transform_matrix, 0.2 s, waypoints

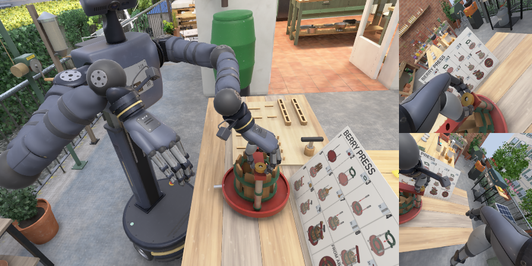R 538 -290 386, 0 0 -100, 100 0 0, 96, tips 15 -12 123, 21 106 124, 4 106 125, -13 107 122, -28 104 102. L 670 -65 248, -2 0 -100, -97 -25 2, 25, tips 15 -25 124, 24 -65 126, 6 -65 126, -10 -43 56, -22 -42 51. Base. Camera 842 -534 745, -51 62 -59, 81 58 -10
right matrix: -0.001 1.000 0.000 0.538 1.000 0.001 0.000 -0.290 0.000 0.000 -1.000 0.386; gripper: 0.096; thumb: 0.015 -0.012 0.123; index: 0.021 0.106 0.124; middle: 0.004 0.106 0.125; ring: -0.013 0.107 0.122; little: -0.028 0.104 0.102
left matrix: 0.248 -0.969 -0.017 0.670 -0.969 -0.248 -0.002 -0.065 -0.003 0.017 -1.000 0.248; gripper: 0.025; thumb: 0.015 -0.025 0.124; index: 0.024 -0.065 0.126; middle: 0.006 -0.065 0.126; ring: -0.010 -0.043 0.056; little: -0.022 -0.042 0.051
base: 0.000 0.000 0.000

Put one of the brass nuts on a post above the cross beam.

left matrix: 0.248 -0.969 -0.018 0.670 -0.969 -0.248 -0.003 -0.065 -0.002 0.018 -1.000 0.246; gripper: 0.019; thumb: 0.015 -0.026 0.124; index: 0.024 -0.064 0.125; middle: 0.006 -0.065 0.125; ring: -0.010 -0.044 0.055; little: -0.021 -0.041 0.051
